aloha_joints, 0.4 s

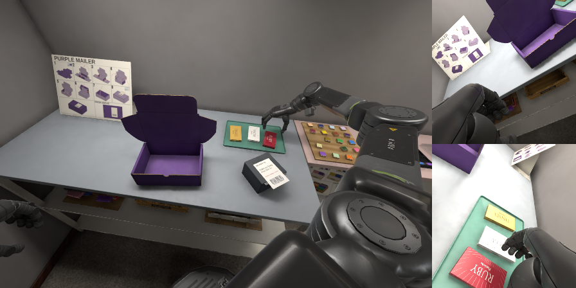R joints 83 83 -95 53 137 -65 -79, 408 -643 856, 0 0 -100, 82 57 0, 69, tips 15 5 125, 21 89 126, 4 89 125, -12 90 122, -27 91 108. L joints 50 60 -35 131 68 -81 23, 404 200 953, 0 0 -100, -82 57 0, 30, tips 15 -24 124, 21 -69 125, 4 -69 125, -12 -70 122, -27 -72 109. Torso joints 256. Base. Head -36 42. Camera 95 -51 1347, 55 -44 -71, -59 -81 4
[0.878, 1.041, -0.609, 2.285, 1.195, -1.408, 0.395, 0.31, 0.015, -0.024, 0.124, 0.021, -0.069, 0.125, 0.004, -0.069, 0.125, -0.012, -0.070, 0.122, -0.027, -0.072, 0.109, 1.450, 1.450, -1.660, 0.924, 2.383, -1.133, -1.381, 0.72, 0.015, 0.005, 0.125, 0.021, 0.089, 0.126, 0.004, 0.089, 0.125, -0.012, 0.090, 0.122, -0.027, 0.091, 0.108, 0.256, 0.000, 0.000, 0.000, -0.627, 0.733]

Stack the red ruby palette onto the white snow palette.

[0.879, 1.040, -0.609, 2.285, 1.195, -1.409, 0.395, 0.31, 0.015, -0.025, 0.124, 0.021, -0.069, 0.125, 0.004, -0.069, 0.125, -0.012, -0.069, 0.122, -0.027, -0.072, 0.109, 1.338, 1.410, -1.672, 0.877, 2.491, -1.069, -1.473, 0.73, 0.015, 0.005, 0.125, 0.021, 0.090, 0.126, 0.004, 0.089, 0.125, -0.012, 0.089, 0.122, -0.027, 0.091, 0.109, 0.256, 0.000, 0.000, 0.000, -0.626, 0.733]
